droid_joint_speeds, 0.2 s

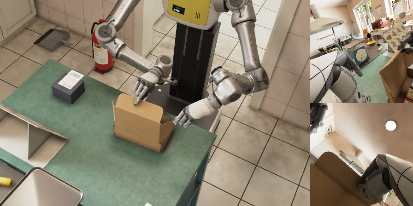R joints 64 21 -79 92 -27 -91 92, 733 32 1076, 81 -16 -56, 57 0 82, 0, tips 18 47 131, 18 60 136, 7 48 68, -11 46 61. L joints 44 39 -9 96 66 -75 8, 747 242 1088, 9 -38 -92, -86 45 -26, 30, tips 13 -18 134, 17 -82 135, 7 -47 80, -11 -43 72. Torso joints 753. Base. Camera 1736 527 2362, -61 -25 -75, -43 90 5

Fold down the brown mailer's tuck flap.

[-0.14, -0.10, -0.32, -0.47, -0.79, -0.03, 0.60, 1.00, 0.000, 0.000, 0.000, -0.001, -0.008, -0.001, 0.000, 0.004, -0.005, 0.000, 0.000, 0.000, 0.00, 0.00, 0.00, 0.02, 0.00, -0.01, 0.01, 0.71, 0.000, 0.000, 0.000, 0.000, 0.000, 0.000, 0.000, 0.000, 0.000, 0.000, 0.000, 0.000, -0.001, 0.000, 0.000, 0.00]
